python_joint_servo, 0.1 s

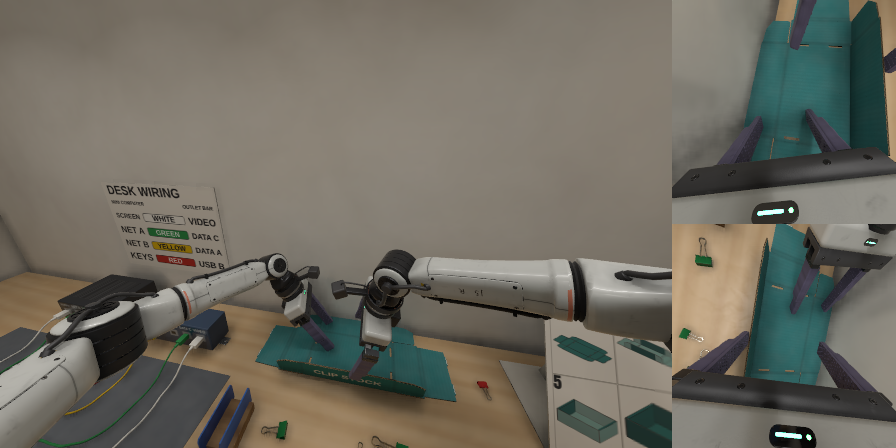R joints 101 8 -110 78 -84 56 -25, 556 54 87, 26 24 -93, 96 5 28, 128. L joints 74 31 -80 55 105 -64 -58, 632 149 19, 15 -51 -85, -96 -28 0, 80. Torso joints 305. Base. Camera 158 20 535, 91 20 -35, 22 -98 0
right.servo_j([1.765, 0.138, -1.924, 1.359, -1.473, 0.971, -0.431])
right.gripper.move(0.128)
left.servo_j([1.292, 0.539, -1.404, 0.967, 1.826, -1.119, -1.004])
left.gripper.move(0.080)
torso.move(0.305)
base.move(0.000, 0.000, 0.000)

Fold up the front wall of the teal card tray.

right.servo_j([1.734, 0.146, -1.916, 1.290, -1.489, 0.924, -0.466])
left.servo_j([1.275, 0.521, -1.412, 0.944, 1.820, -1.110, -1.018])
